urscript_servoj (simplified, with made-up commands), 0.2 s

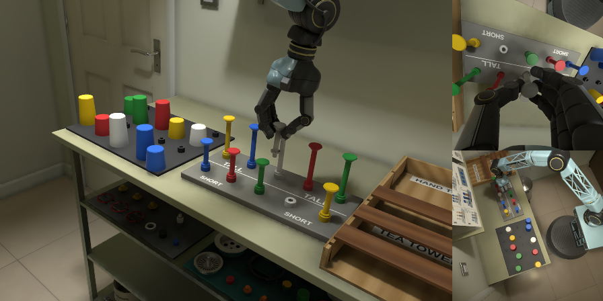R joints 51 52 25 74 -17 65 -134, 704 -452 190, -5 13 -99, -33 94 13, 12, tips 0 -17 176, 30 13 177, 0 18 179, -30 13 177. Torso joints 609. Camera -3 -940 540, 65 61 -44, 70 -71 6
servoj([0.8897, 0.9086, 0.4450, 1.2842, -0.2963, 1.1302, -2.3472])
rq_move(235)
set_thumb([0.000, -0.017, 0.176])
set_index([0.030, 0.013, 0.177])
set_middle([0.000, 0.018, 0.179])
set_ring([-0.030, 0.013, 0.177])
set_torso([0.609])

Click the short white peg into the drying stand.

servoj([0.9191, 0.9743, 0.4304, 1.2169, -0.3145, 1.1264, -2.3997])
rq_move(255)
set_thumb([0.000, -0.014, 0.175])
set_middle([0.000, 0.011, 0.176])
